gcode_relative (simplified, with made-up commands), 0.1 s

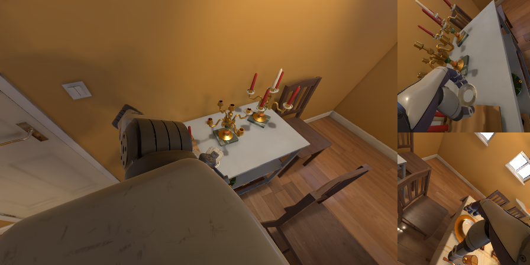R 487 -364 1315, 1 1 -100, 100 3 1, 96, tips 15 -12 123, 21 106 124, 4 106 125, -13 107 122, -28 104 102. L 302 374 922, 0 23 -97, -89 -45 -11, 50, tips 15 -13 124, 24 -79 125, 6 -78 125, -10 -41 58, -21 -40 52. Base. Head 66 50. Camera 81 71 1601, 26 59 -77, 92 -40 0

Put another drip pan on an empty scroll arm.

T2 G91 G1 X16.4 Y6.0 Z16.0 A-0.9 B0.0 C-0.1 S35.9
